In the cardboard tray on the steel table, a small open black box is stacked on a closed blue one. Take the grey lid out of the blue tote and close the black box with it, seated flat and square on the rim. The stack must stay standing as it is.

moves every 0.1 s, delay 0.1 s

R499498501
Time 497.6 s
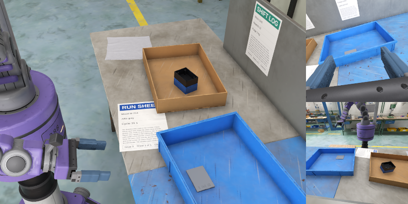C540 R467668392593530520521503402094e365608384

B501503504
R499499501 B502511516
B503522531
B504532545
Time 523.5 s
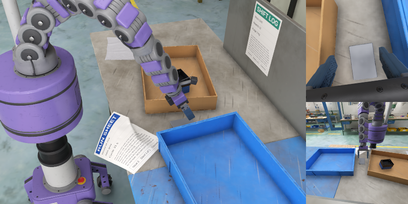C540 R533722507544589515531500405088e479614487

R463473517499497507500
R456481520499498508500
R455485521498500508500
R452492521498502510500
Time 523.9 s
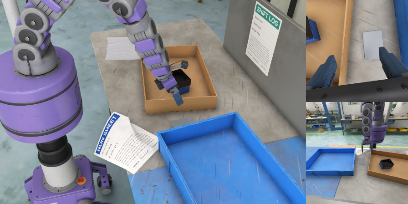C540 R519710515535592515535502406088e475597496

R453497522497503510500e492484545
R451505522497505510500e493495533
R453508522497507509500e494501528
R454514520496510510500e498510519
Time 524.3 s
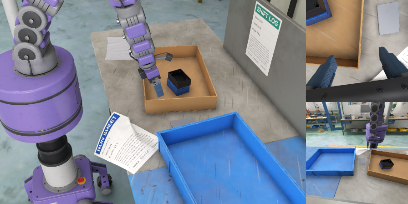C540 R500709525524597510530503405088e470591509

R458521519496511510500e503522510
R465531517497511509500e508535503
R473537514498510507500
R485537509498507505500
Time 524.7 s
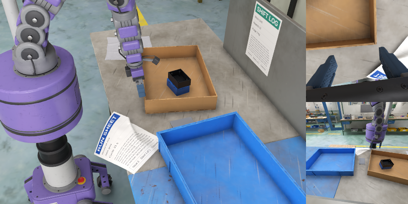C540 R483718533512599503515501401088e471600511

R496532505498504503500
R502523503499502501500
R504515501
R505508501
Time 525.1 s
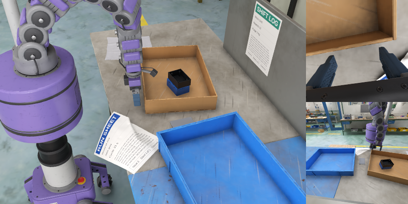C540 R480733536506600500507500400088e475615513

R505504501
R507501501
R508499500e507498511
R509499499
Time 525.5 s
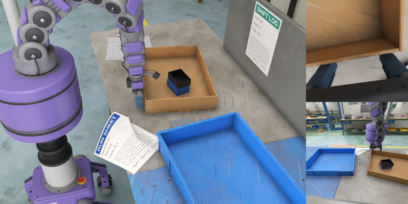C540 R483736537506600500507500400088e477617515

R509499500
R508499501500499499500
R508498500
R508498499500499500500
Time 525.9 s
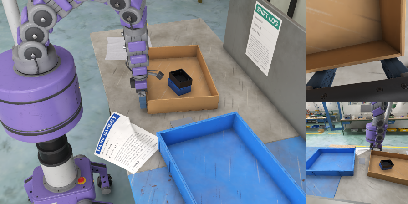C540 R487736537507600500508500400088e480616519

R508498499500498500500
R508498500
R509498499501498499500
R509499499
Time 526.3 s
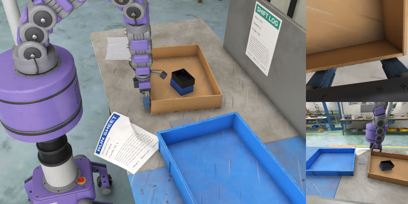C540 R491736537506600500510500401088e482615524

R509499499500499500500
R508499500500498500500
R507499499
R506499499500499500500
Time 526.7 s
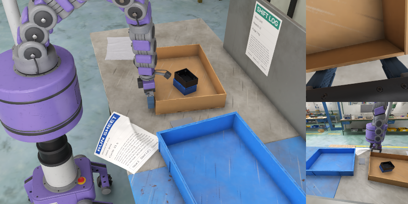C540 R495736537507600501513500401088e483615523

R505499500500499500500
R504499500
hold
R501498499
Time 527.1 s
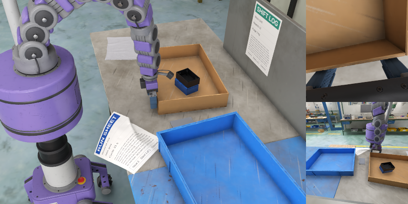C540 R497736536506600501515500401088e483616520

hold
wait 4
R499499499
hold
R499499499
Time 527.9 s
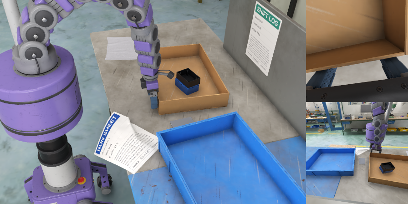C540 R498736536506600501514500401088e483616520

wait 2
R493497498500499500500
R486495495501497500500
R478493487502493501500
R471492479503489502500e493490480
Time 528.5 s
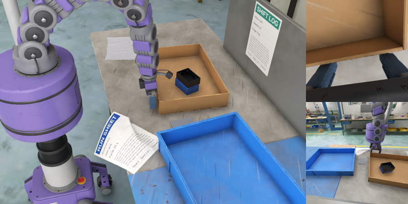C540 R495735535507600502516500401088e483614520

R471491472503485503500e491491468
R474492469503482503500e489496455
R476495469502481502500e488499453
R480496469501481501500e487501455
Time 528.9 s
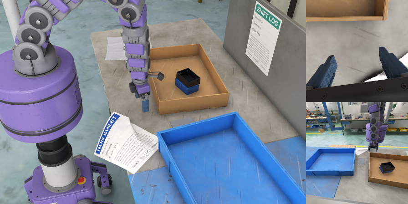C540 R485731524503600506537505407088e479610508

R483497470501481500500e490500466
R484500470500481499500e492500474
R485503470499481498500e489506469
R487507472499482497500
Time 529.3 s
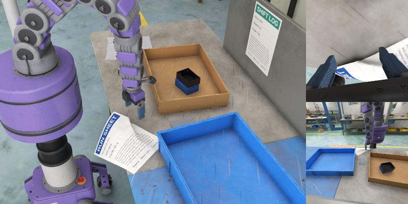C540 R478731511502600508562505422088e473610491

R491515476499485496500
R495522482500489497500
R497520489500494498500
R498515496
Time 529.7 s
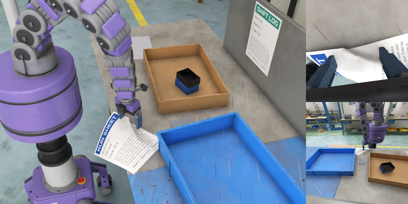C540 R474737500505600508578501438088e466619474

R498509500
R499506502499500500500
R499503502
R499504502
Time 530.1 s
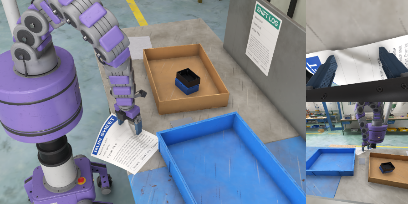C540 R473742499506600507580500440088e465625472

R500504502500501500500
R502504504501503500500
R504504506501505499500
R506504509501507499500
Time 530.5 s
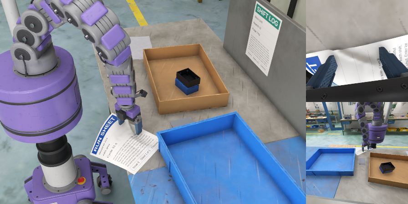C540 R474742499505600507578500438088e466625473

R509504510501508500500
R511504511500510500500
R511504512500511499500
R511504511501510499500
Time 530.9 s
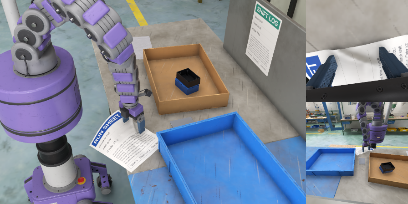C540 R478742503506600506570500429088e468625476

R512504509501510499500
R513504508500511499500
R513504508500511499500
R513504508501511499500
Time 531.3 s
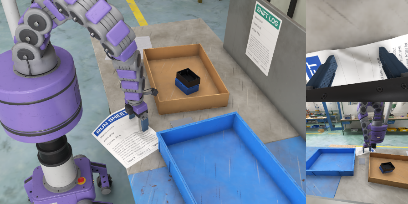C540 R483742506507600505559500419088e470625481

R513504507500510499500
R514504507500510499500
R515504506500511499500
R516504505500511499500
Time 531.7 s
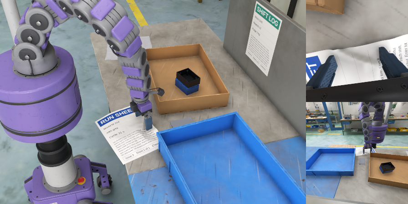C540 R489742509507600504546500411088e473625486

R515504504500511498500
R515504504500511498500
R514504503500510499500
R513504502500508499500
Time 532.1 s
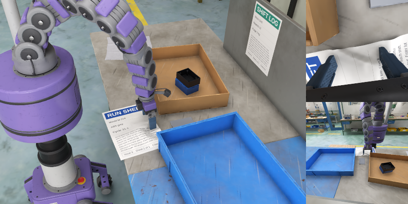C540 R495742510508600503530500405088e477624491

R510504502500506498500
R507503502500504498500
R504501501
R502497501
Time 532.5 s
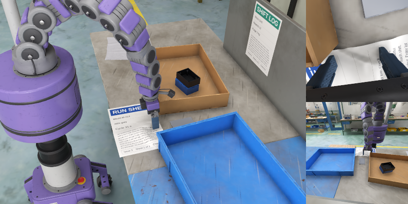C540 R499742511508600502522500402088e478624494

R500489500
R498480500
R496477500
R495479500
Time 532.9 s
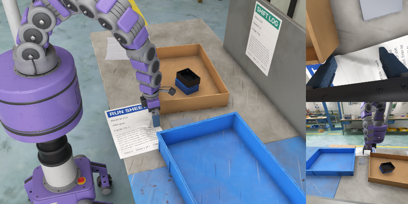C540 R499738511509600502521500402088e476621492

R496484499
R496490499
R497495500
hold
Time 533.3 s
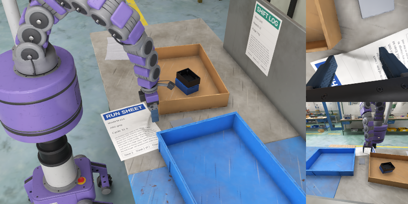C540 R498731510510600502521500402088e473615489

hold
hold
hold
R498499502
hold
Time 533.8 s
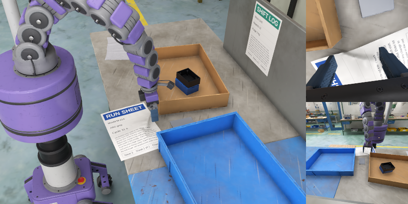C540 R498731510509600502521500402088e473615489

hold
hold
R497499500500498500500
R494501499500495500500
R490506498500491501500
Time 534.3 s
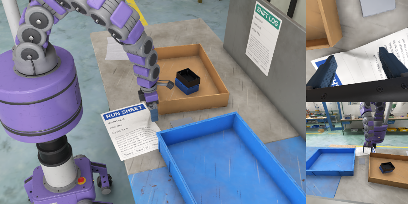C540 R497731510509600502524500403088e473615489

R488511497500489501500
R489516497500491500500
R492518498500494500500
R496515499
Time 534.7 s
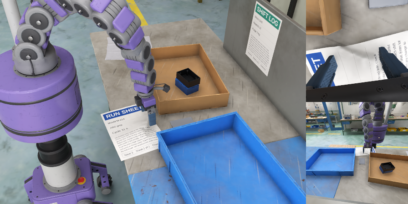C540 R493738509508600503537500407088e474619488

R498511500500499500500
R498507501
R499505501
R499503501
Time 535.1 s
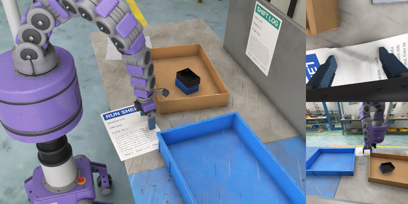C540 R492742509508600503538500408088e475624488

R499503501
R500504502500501500500
R502504502500502500500
R504504504500504499500
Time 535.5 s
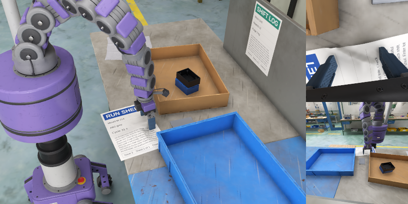C540 R493742509507600503538500407088e476624489

R506504505500506499500
R507504506500507499500
R508504506500507499500
R509504505500507499500
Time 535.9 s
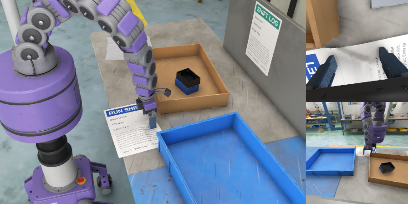C540 R495742511508600503530500405088e477624491

R509504505500506499500
R508504506500506499500
R508504506500507499500
R506504504500505499500
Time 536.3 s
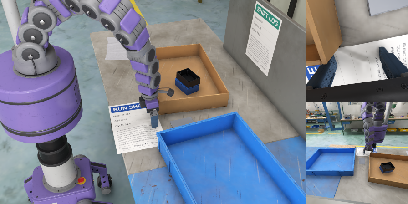C540 R498742513507600502521500402088e478624495

R504503503500503499506
R503498502
R502490501
R499476500
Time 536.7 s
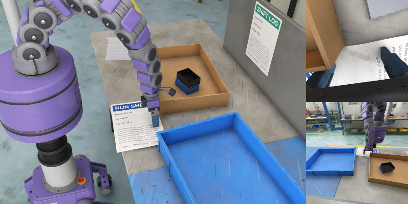C540 R499742514508600501517500401094e479624497

R497463501500501499500
R498454503500502499500
R501449507499504498500
R506450514499508497500
